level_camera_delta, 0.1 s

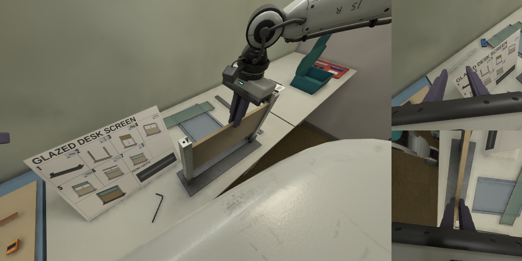R 133 323 310, 1 100 -1, -56 1 83, 11. L -449 224 163, -7 75 66, 99 0 10, 50. Base. Head -28 50. Camera 583, 0 77 64, 100 0 0

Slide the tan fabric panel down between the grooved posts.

R501535500500500500489 B500500500
